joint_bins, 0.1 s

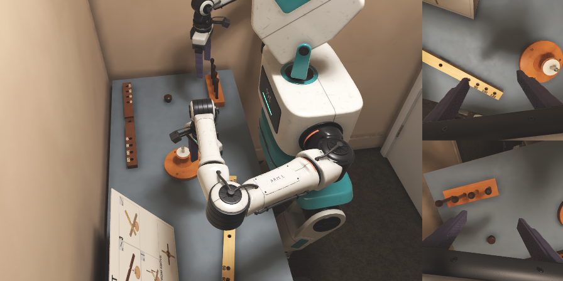R joints 37 113 -33 129 -71 83 -133, 276 -425 205, 0 1 -100, 39 92 1, 105. L joints 98 25 -90 117 -83 89 -62, 347 53 170, 0 0 -100, 43 -90 0, 99. Torso joints 326. Base. Camera 439 789 1143, -10 -66 -75, -99 16 0

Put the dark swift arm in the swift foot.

115 112 139 122 115 133 149 197 125 140 125 137 124 126 139 182 128 128 128 128
